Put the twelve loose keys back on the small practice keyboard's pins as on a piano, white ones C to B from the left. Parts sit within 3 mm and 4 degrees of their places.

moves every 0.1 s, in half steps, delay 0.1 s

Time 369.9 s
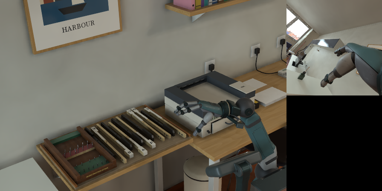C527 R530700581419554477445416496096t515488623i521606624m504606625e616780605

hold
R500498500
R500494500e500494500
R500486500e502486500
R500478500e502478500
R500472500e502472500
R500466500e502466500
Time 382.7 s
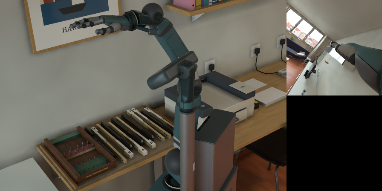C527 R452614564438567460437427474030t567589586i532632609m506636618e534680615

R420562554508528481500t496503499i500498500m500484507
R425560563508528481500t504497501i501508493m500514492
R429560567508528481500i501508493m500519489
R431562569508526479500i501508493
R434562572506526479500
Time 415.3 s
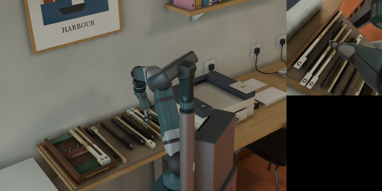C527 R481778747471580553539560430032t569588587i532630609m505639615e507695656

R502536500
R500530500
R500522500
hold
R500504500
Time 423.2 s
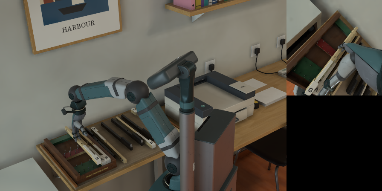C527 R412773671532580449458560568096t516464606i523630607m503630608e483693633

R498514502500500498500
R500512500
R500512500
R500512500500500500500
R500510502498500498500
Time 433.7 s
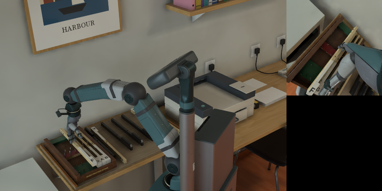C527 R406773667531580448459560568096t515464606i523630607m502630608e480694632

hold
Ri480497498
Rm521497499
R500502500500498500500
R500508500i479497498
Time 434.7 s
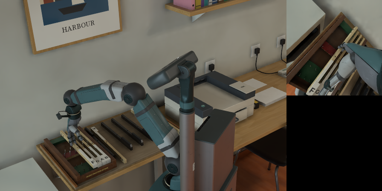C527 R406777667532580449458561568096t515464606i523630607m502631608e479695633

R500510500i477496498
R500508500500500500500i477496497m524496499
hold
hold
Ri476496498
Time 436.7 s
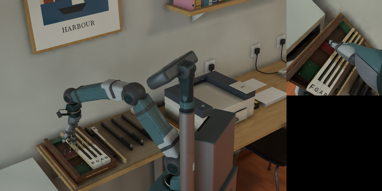C527 R408773667534579449457561566037t569588586i533635605m505644612e480695633

R546472523500448500500t497502499i499491507m501490507
R552492527500442500500t496503499i498487510m500485511
R553500532500438500500t496503499i498488508m500484510
R549502533500438500500t503498501i500503498m500504497
R545502535500438500500
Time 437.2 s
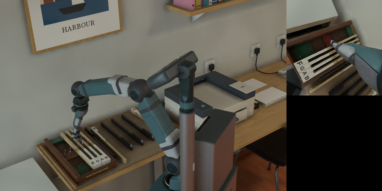C527 R420768674552580471430560539019t565591585i531623614m506628622e486691632

R541504536500438500500
R539502536500438500500
R534502538500438498500
R530502537500438498500
R526502537500438500500
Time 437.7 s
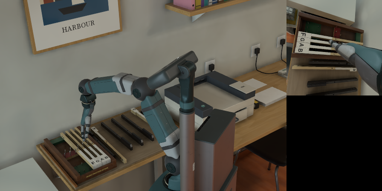C527 R431769685560580502420560497032t569588586i532630609m506639615e490690634

R522502536500438500500
R520502536500438500500
R516504536500438500500
R513504533500438500500
R509502531500438500500
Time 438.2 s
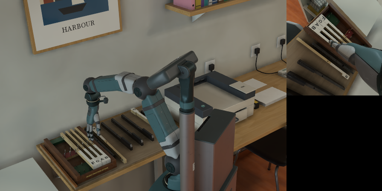C527 R436770695550580533433560456032t569588586i532630609m506639615e491690635

R505502529500438500500
R504502524500438500500
R502502522500438500500
R500502520500438500500
R498502516500438500500
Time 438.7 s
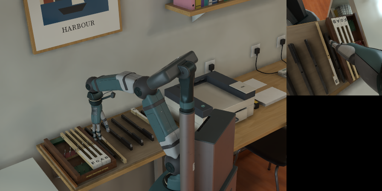C527 R436770703525580555466560428032t569588586i532630609m506639615e492690637

R497502512500438500500
R495502510500438500500
R495502506500438500500
R496504502500440500500
R496504496500442500500
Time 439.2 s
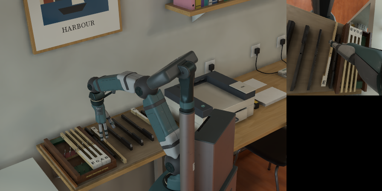C527 R434771705493580560509560421032t569588586i532630609m506639615e493689636

R497508494500446500500
R497514494500454500500
R498520496500466500500
R500524498500482500500
R500520498
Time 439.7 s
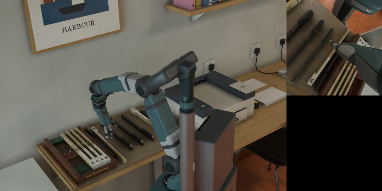C527 R432775704470580553539560430032t569588586i532630609m506639615e494688635

R500512498500498500500
hold
R500500500
hold
hold
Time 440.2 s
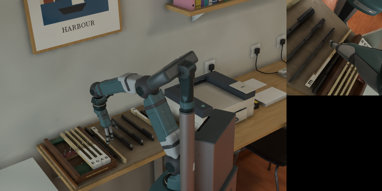C527 R432777704470580552540560431032t569588586i532630609m506639615e494689636

hold
R502514498
R504528496
R504538496
R502536498
R500530500
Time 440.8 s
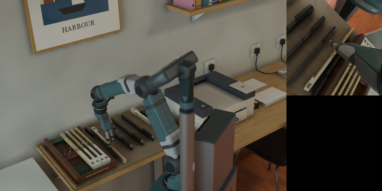C527 R433782703470580552540560431032t569588586i532630609m506639615e493689636

R500522500
hold
R500504500
hold
hold
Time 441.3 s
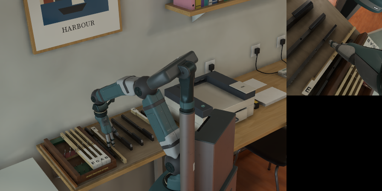C527 R433786703470580552540560431031t569588586i532630609m506639615e492690637

hold
Rt507488506i498500500
Rt509454523i495500499m500499499
Rt488418531i492500498m499490500
Rt451399518i495501497m499492495
Rt443421500i496500498
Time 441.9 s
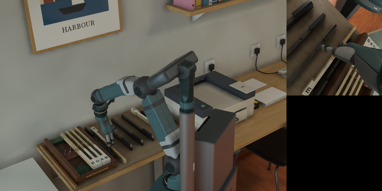C527 R433786703470580552540560431072t576546609i528630609m504636615e492690638

Rt457455488i496500499m501502494
Rt483481490m501501495
Rt491492494i495499501m502500496
Rt497497496i494499501m503500497
Rt497499497i494499500
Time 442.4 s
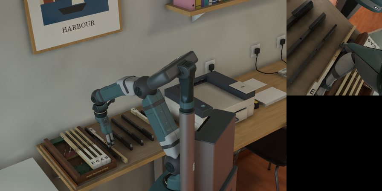C527 R433786703470580552540560431096t519464609i525630607m502631608e492690637

Rt496500498i493499500m504500499
R500498500t498500499i493498500
R500480500i492498500m505500500
R500456500i492498501
R500428500500504500500m507501501
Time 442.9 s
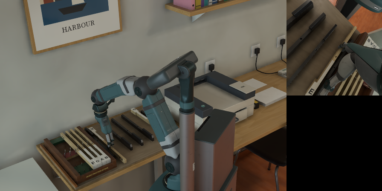C527 R433785703470580552540560431096t515464606i523630606m501630607e492690637

R500410500500508500500i492499501
R502416500500524500500m508500501
R504438498500544500500
R504466496498558500500i491498500m509499501
R505484492498562500500
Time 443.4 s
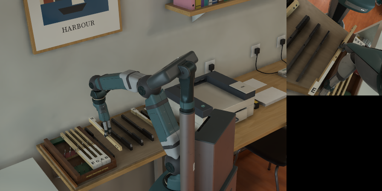C527 R434766703479580557528561425096t515464606i523630607m501631608e496687633

R505492488500564500500m510500500
R506492484500564500500i490499500
R506492481500564500500i490499499m511500499
R506494479500564500500
R504496476500564500500i489499499m512499500
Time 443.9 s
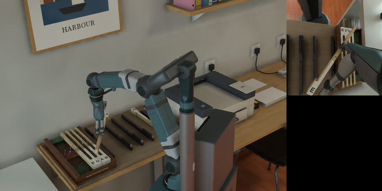C527 R436763700512580559484560422096t515464606i523630607m502631608e495687633

R502498476500564500500m512499500
R498500476500564500500i488499500
R497500474500564500500i488498500m513499500
R493500471498564500500
R491500469498566500500i487498500m514499500
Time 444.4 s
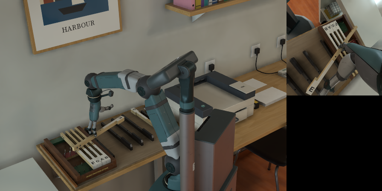C527 R437763693542580543444560443096t515464606i523630607m502631608e495687632

R487500467500564500500m514499500
R486500464500564500500i487498499
R480500464500564500500i486498499m515499500
R476500463500564500500i486498499m515498500
R470500463500564500500
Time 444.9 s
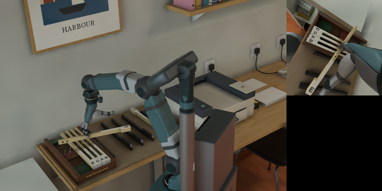C527 R434763683559580513422560482096t515464606i523630607m502631608e494687631

R466502462500564500500i485498500m516498500
R457504466500564500500i485498499
R449506467500564500500m516498499
R445506470500564500500i484497499m517498499
R441506472500564500500
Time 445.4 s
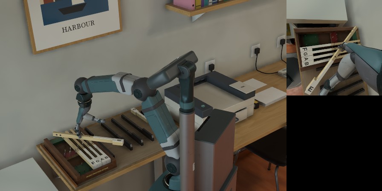C527 R424763673557580480425560527096t515464606i523630607m502630608e490688630

R440506474500564500500i483497499
R440508476502562502500m518499499
R444512480502554502500
R451514487500544502500i482497499
R467520493500530500500m519499500
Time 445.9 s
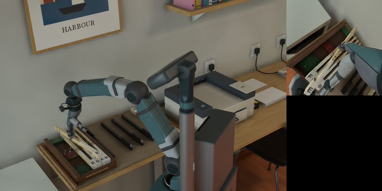C527 R408765666538580454449560562096t515464606i523630607m502630608e482692631

R482520496500516500500
R496514498i481497500
R500506500m520498499
hold
Ri480496499
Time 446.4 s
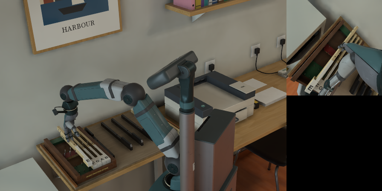C527 R403769665532580448459560568096t515464606i523630607m502631608e479695632

Rm521498499
hold
Rm521497499
R498500502498500498500i479495499
R496498502497502494500i479495498m522497498
